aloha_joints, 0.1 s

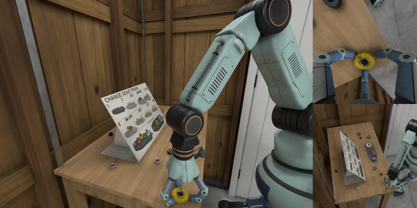R joints -38 20 114 -12 37 -69, 327 270 4, 0 0 -100, -43 90 0, 53, tips 0 -34 136, 30 17 136, -30 17 136. Torso joints 155. Base. Camera 274 620 404, 33 -90 -29, -94 -34 -2
[-0.661, 0.354, 1.990, -0.202, 0.649, -1.204, 0.38, 0.000, -0.034, 0.136, 0.030, 0.017, 0.136, -0.030, 0.017, 0.136, 0.155, 0.000, 0.000, 0.000]

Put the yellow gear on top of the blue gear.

[-0.661, 0.359, 1.992, -0.205, 0.641, -1.201, 0.32, 0.000, -0.029, 0.133, 0.026, 0.015, 0.133, -0.026, 0.015, 0.133, 0.155, 0.000, 0.000, 0.000]
